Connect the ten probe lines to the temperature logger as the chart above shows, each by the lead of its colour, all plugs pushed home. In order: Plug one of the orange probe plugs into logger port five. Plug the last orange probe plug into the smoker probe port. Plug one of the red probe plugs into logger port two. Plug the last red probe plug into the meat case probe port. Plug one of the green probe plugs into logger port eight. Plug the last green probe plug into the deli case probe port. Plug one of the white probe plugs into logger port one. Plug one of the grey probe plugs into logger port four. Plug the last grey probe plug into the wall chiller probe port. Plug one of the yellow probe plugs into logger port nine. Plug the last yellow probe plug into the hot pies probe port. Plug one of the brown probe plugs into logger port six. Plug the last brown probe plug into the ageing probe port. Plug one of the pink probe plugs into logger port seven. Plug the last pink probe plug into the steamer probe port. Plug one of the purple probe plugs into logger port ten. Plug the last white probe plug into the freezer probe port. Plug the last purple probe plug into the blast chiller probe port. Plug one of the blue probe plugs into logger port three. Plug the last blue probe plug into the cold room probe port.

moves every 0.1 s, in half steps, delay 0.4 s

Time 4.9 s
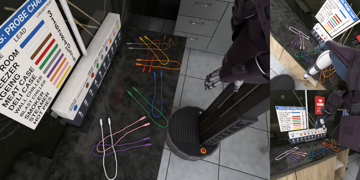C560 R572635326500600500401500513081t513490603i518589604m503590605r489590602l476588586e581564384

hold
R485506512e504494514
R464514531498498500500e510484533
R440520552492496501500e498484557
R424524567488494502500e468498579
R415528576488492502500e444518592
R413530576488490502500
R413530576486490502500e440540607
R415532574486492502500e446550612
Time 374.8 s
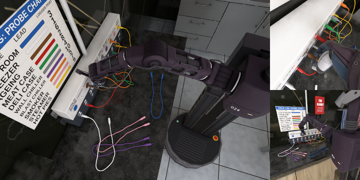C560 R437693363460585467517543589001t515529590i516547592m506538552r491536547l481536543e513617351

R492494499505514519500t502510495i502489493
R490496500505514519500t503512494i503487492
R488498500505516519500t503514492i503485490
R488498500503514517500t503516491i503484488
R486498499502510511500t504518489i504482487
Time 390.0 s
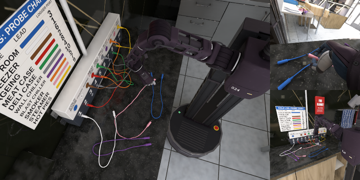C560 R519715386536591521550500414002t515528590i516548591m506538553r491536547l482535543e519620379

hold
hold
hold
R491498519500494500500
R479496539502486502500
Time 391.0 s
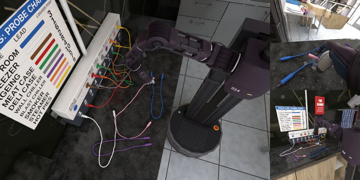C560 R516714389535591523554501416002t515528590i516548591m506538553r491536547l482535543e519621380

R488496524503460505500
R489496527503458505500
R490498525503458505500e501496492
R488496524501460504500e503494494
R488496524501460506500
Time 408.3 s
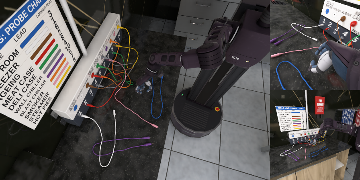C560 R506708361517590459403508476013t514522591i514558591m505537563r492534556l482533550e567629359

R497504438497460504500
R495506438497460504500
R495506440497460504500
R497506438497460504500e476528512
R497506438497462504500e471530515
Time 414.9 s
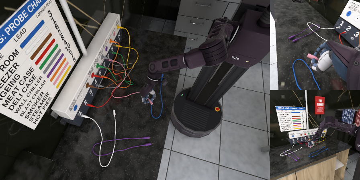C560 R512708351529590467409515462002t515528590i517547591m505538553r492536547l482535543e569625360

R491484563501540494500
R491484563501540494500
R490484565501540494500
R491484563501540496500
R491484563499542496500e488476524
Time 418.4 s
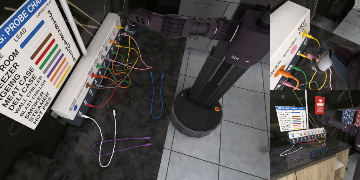C560 R476691458451583473527543586001t515529590i515547591m505538553r492536547l482535543e536625399

hold
hold
Ri501494497
hold
hold
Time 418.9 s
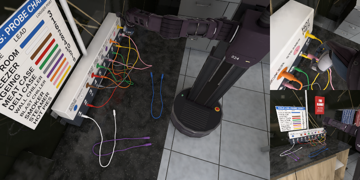C560 R474692459451583473527544586002t515528590i516547591m505538553r491536547l482535543e534628401

hold
R487500504499500496500
R472500507497498493500
R472500507t501507497i501493496
R483500505t501508496i501492495
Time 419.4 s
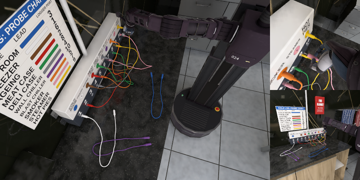C560 R474692459451583473527544586002t515528590i516547591m505538553r491536547l482535543e534628401

R493498503t501507497i501493496
R496496501t501506498i501494497
R494496501
R494500501
R498500502
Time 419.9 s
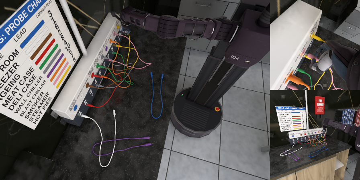C560 R469692460454584472528544586002t515528590i516547591m505538553r491536547l482535543e532631405

hold
Rt501508497i501493496
Rt502509496i502491495
Rt502508497i502493496
Rt502509496i501491494
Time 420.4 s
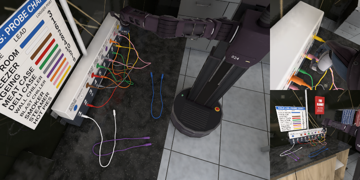C560 R467692461454584472527544586002t515528590i516547591m505538553r491536547l482535543e531632407

Rt501510495i500489493
Rt502511495i502489493
Rt502510496i502490494
Rt502509496i502491494
Ri502491495
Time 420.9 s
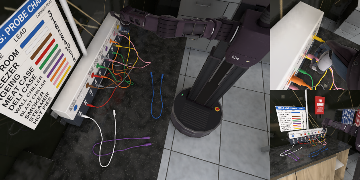C560 R467692461454584472527544586001t515528590i515547591m505538553r491536547l482535543e531632407

R498498500503504507500t502511495i501489493e500498500
R492498499505512515500t502513493i501487491
R488498498505514517500t503515492i502485489
R486498499504512509500t503517490i502483487
R486498501t504519489i504482486
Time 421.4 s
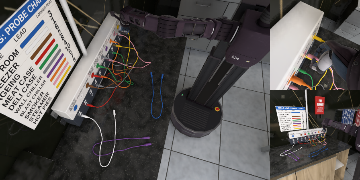C560 R467692461453584472528544586001t515529590i517547591m505538553r491536547l482535543e531632407

R486498501500504500500t505520488
R483498503500504500500
R481500503
R481500503
hold
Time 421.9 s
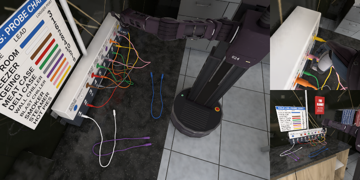C560 R465692461445581479532544584001t513529590i515548591m505538553r491536547l482535543e532634404

Rt505519488
hold
hold
hold
R496500499t502510495i502489494
R500500498t500499500i500499500
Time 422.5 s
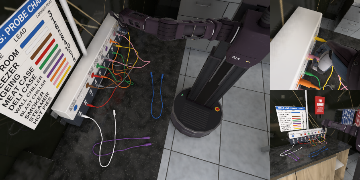C560 R463692461445581480533544584001t512530589i515548591m505538553r491536547l482535543e531635406

R503500496t500498500i499502500
R505498497t500496500i498504499
Rt500492501i498509500m500499502r500500501l500500501
R509496497t501492501i498509500m500499505r501497503l501498503
R518482501t502496501i499505500m500499506r500499504l500498504
R530466505i500501500m500500506r500499506
R553454499t501501500i500499500m500500504r500499504e520452479
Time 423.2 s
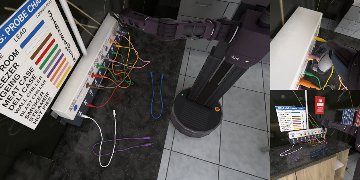C560 R463692461444581480533544584004t512527589i515550592m505538553r491536547l482535543e531635405

R573450489m500500503r500499504l500500503e531440463
R584456474r500500502e539442452
R583464470
R568476472r500500501l501500501
R553484477l501500501
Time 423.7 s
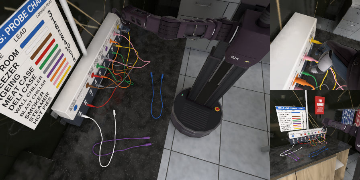C560 R469686462444581480533544584014t514521590i514558592m505537561r492534553l481533547e534629402

R531492487
R513496494
hold
hold
hold
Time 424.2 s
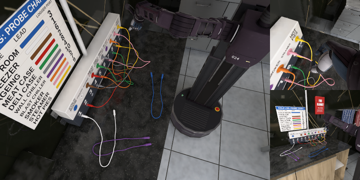C560 R487678456444580480533544584013t514522590i514557592m505536562r492534555l482533550e543617390

hold
B501501499
B505502498
B512504496
B519507494
R501500494 B525510491
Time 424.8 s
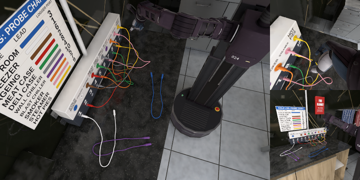C560 R488678455445581480533544584013t514522590i514557592m505536562r492534556l482533550e544617389

B530513489
B537515487
B543517485
B547518483
B553520481
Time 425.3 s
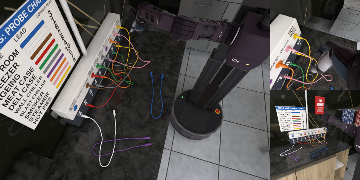C560 R488678451444581481534544583013t514522590i514557592m505536562r492534556l482533550e543617384

B557522480
B560523479
B563525477
B567526476
B568526476
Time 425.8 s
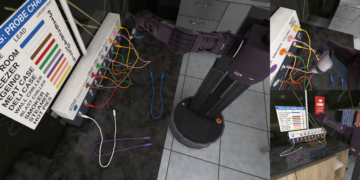C560 R488678436443581484539544581013t514522590i514557592m505536562r492534556l482533550e539617366

B570526475
B571527474
B573528474
B572528475
B572527475
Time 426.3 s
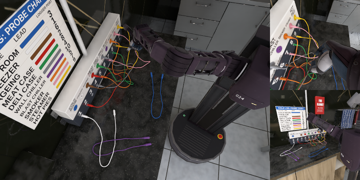C560 R485678413442581489546544578013t514522590i514557592m505536562r492534556l482533550e530617340

B570527475
B568526475
B566526476
B563524478
B561523479
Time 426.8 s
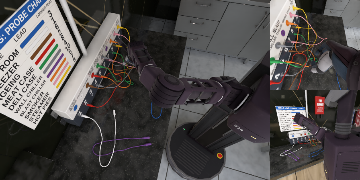C560 R480678389441581494552543573013t514522590i514557592m505536562r492534556l482533550e518617312

B556521480
B550520482
B545518483
B541516485
B535514488
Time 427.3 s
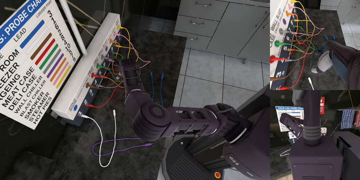C560 R474678367441581499558543569013t514522590i514557592m505536562r492534556l482533550e505617287

B529512490
B523509492
B517507494
B510504496
hold
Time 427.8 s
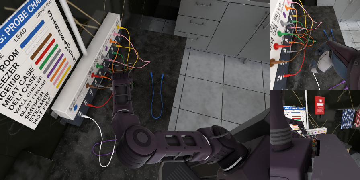C560 R468678353441581502562543565013t514522590i514557592m505536562r492534556l482533550e495617271

hold
hold
hold
hold
hold
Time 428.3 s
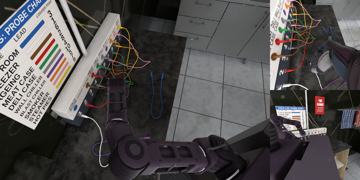C560 R466678348441581504564543564013t514522590i514557592m505536562r492534556l482533550e491617266

R500500500500500502500
R493502504502502508500
R485504508502506518500
R478504511504508526500
R473504515503512532500
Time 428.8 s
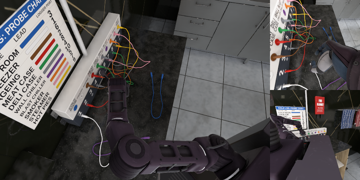C560 R466678348441581504564543564013t514522590i514557592m505536562r492534556l482533550e492617266

R472504521505520538500
R475504526506528544500e505488523
R485504532509536545500e508484527
R500506537508546543500e509484531
R519512539506560542500e508488533
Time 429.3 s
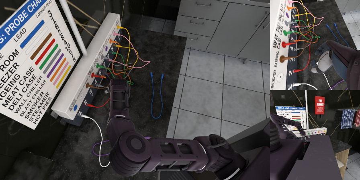C560 R461679351429570509559552561013t514522590i514557592m505536562r492534556l482533550e492616268

R540522540502572536500e507490537
R562532535497582530500e508492543
R583550522491592523500e509494549
R598566496481598515500e510496551
R603580459468598505500e510496551
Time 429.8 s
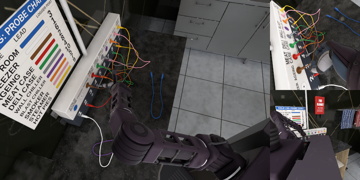C560 R458680361417539540555571545013t514522590i514557592m505536562r492534556l482533550e494612275

R600590417454598496500e510498553
R588588383444592490500e512502551
R567578355436584488500e511504549
R545558340431574487500e510506545
R525536334429564486500e510506541
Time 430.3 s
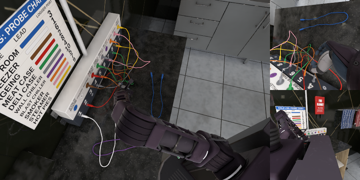C560 R480693365464536586556582490013t514522590i514557592m505536562r492534556l482533550e496611285

R508516342429554488500e509508537
R495500355434544491500e508508533
R488488378441536493500e507508529
R487480402452528495500e505508523
R487480429463520498500e504506518
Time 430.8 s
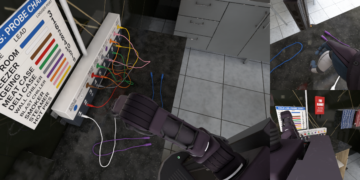C560 R498712328526577558531550419013t514522590i514557592m505536562r492534556l482533550e498611295

R491486455475512500500
R495494479
hold
R502500500500500500500
hold
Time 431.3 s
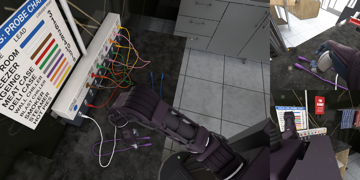C560 R496710298542590507505505400013t514522590i514557592m505536562r492534556l482533550e500612301

hold
R505506503
R509512504
R510514506
R507512504
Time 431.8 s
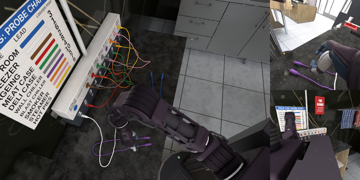C560 R495709295542591501503500400013t514522590i514557592m505536562r492534556l482533550e500612302

R505506503
hold
hold
hold
hold
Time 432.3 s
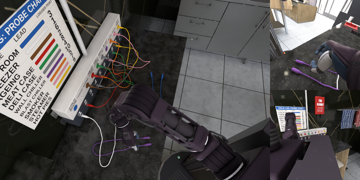C560 R496712296542591501503500400013t514522590i514557592m505536562r492534556l482533550e499614303

R509500504t499490501i498512500
R517502510502500501500t499484507i498521510
R522502515t500480512i499527512
R523502517503498503500t501477511i500517510
R525502521505498503500i501507503
R528504522507498504500t499492501i500503500
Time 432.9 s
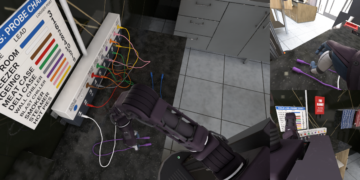C560 R498712297542591501503500400021t513516591i513564593m505536562r492534556l482533550e500614303

R530504524508498506500t499497499
R532506523508498506500
R530506524507498504500
R528508522507498504500e495502495
R527510520507498504500
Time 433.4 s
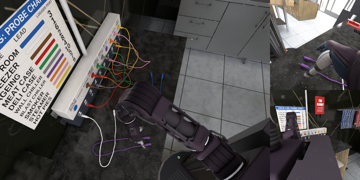C560 R503713303539592505504504400059t513491604i512588604m505536562r492534556l482533550e501613305

R525510519507498503500
R522512515505498503500
R517514512
R512518509
R509518504
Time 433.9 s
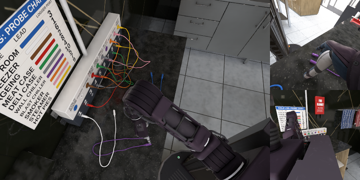C560 R510715309535593512505510401061t513490603i512589604m505536562r492534556l482533550e502612305

R507518503
R504518501
R502516501
R502514500
R501512498
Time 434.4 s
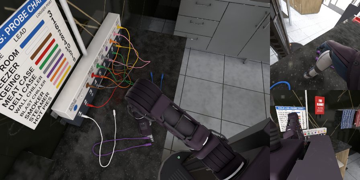C560 R514720312534593513506512401061t513490603i512589604m505536562r492534556l482533550e502614308

R501512498
R501512498
R500514498
R500514498
R501512498
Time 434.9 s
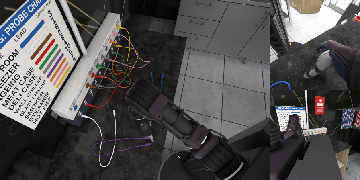C560 R514724312534593513506512401061t513490603i512589604m505536562r492534556l482533550e501618310

hold
R503502495
R502500491
R502500489
R502498489
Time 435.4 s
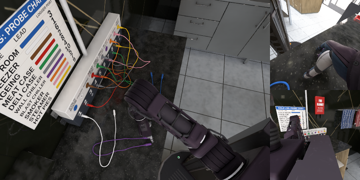C560 R514727312534593513506512401061t513490603i512589604m505536562r492534556l482533550e500621312

R504498489
R504498489
R504500489
R502500489
R500498492
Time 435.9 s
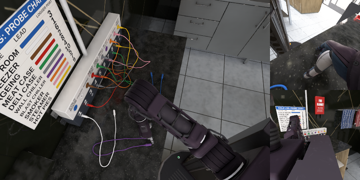C560 R514727311534593513506512401061t513490603i512589604m505536562r492534556l482533550e500621312

R501492496
R501486498
R502484500
R502484501
R500488500
